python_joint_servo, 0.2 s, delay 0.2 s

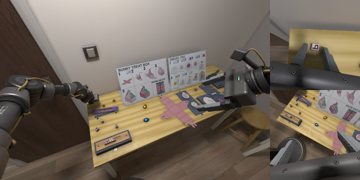R joints -21 127 38 143 -32 9 -68, 408 -214 445, 36 50 -79, 90 -42 15, 110. L joints 79 34 -123 69 -30 -23 -39, 684 384 32, 52 14 -84, 26 -97 0, 38. Torso joints 825. Base. Camera 132 6 723, 71 5 -70, 7 -100 0
right.servo_j([-0.359, 2.223, 0.659, 2.497, -0.553, 0.163, -1.185])
right.gripper.move(0.110)
left.servo_j([1.371, 0.589, -2.149, 1.208, -0.520, -0.396, -0.672])
left.gripper.move(0.038)
torso.move(0.825)
base.move(0.000, 0.000, 0.000)

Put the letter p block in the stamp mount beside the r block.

left.servo_j([1.349, 0.577, -2.150, 1.171, -0.499, -0.385, -0.684])
